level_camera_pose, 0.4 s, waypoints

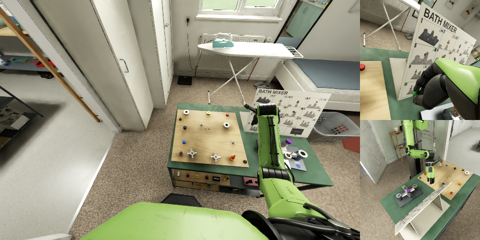R 454 596 432, 0 100 0, 77 0 64, 6, tips 15 34 124, 23 56 125, 6 55 126, -10 42 57. Base. Camera 734, 0 80 60, 100 0 0
R614649358500600500577500564006t500500500i500500500m500500500r500500500 B500500500

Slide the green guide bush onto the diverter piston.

R614649358500600500577500564000t501507498i499495498m500496499 B500500380
